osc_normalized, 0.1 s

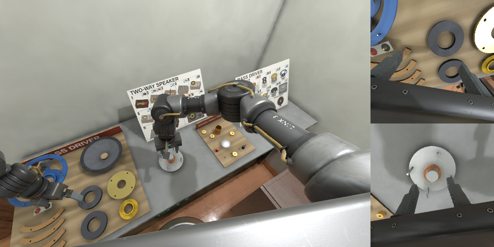R 475 10 99, 0 0 -100, -11 99 0, 56. L 330 430 117, -2 -6 -100, -17 -98 6, 110. Base. Camera 124 -11 763, 61 -9 -79, -15 -99 0

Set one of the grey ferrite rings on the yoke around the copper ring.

[0.000, 0.000, 0.000, 0.000, 0.000, 0.000, -0.01, 0.024, -0.052, -0.022, 0.022, -0.011, -0.078, -1.00, 0.000, 0.000, 0.000]
